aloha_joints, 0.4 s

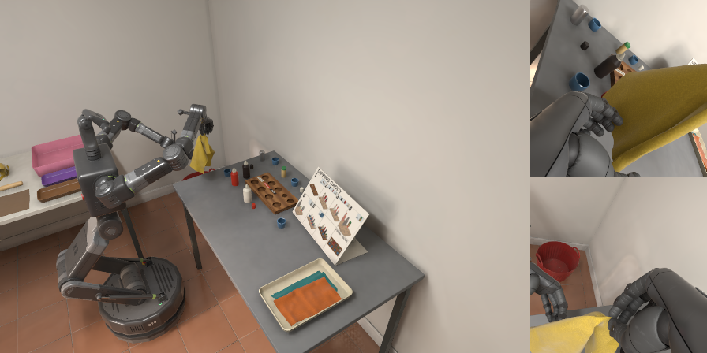R joints 111 7 -80 53 104 -71 -2, 581 70 363, -5 8 -100, 60 80 3, 0, tips 17 45 121, 21 59 124, 4 58 124, -13 56 121, -28 58 109. L joints 103 58 -126 102 38 16 146, 519 133 172, -5 -99 -15, -95 0 31, 61, tips 15 -9 124, 21 -85 125, 4 -85 125, -13 -85 122, -28 -88 110. Torso joints 270. Base. Camera 59 -1609 1281, 39 71 -58, 87 -49 -2
[1.798, 1.007, -2.207, 1.777, 0.656, 0.286, 2.542, 0.64, 0.015, -0.009, 0.124, 0.021, -0.085, 0.125, 0.004, -0.085, 0.125, -0.013, -0.085, 0.122, -0.028, -0.088, 0.110, 1.935, 0.120, -1.401, 0.933, 1.823, -1.236, -0.041, 0.00, 0.017, 0.045, 0.121, 0.021, 0.059, 0.124, 0.004, 0.058, 0.124, -0.013, 0.056, 0.121, -0.028, 0.058, 0.109, 0.270, 0.000, 0.000, 0.000]

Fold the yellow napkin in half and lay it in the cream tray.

[1.714, 0.983, -2.106, 1.799, 0.699, 0.212, 2.480, 0.60, 0.015, -0.012, 0.124, 0.021, -0.082, 0.125, 0.004, -0.082, 0.125, -0.013, -0.082, 0.122, -0.027, -0.087, 0.110, 1.935, 0.120, -1.401, 0.933, 1.823, -1.236, -0.041, 0.00, 0.016, 0.052, 0.118, 0.020, 0.053, 0.122, 0.005, 0.057, 0.124, -0.013, 0.057, 0.121, -0.028, 0.058, 0.109, 0.270, 0.000, 0.000, 0.000]
